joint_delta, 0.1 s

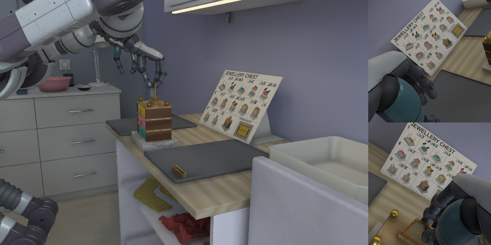R joints 152 29 -99 129 68 -78 92, 602 76 242, 7 2 -100, 97 22 8, 0, tips 21 48 153, 34 69 154, 9 69 154. L joints 148 102 -86 137 91 -74 24, 501 412 269, 5 -1 -100, -97 23 -5, 28, tips 22 -34 153, 34 -83 155, 9 -82 154. Torso joints 289. Base. Camera 529 -1208 388, 15 96 -23, 99 -15 0

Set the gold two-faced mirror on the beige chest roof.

R500495497500495496502499t503522492i498490496m499490495 L500500500500500500500501t500500500i500500500m500500500 B500500500
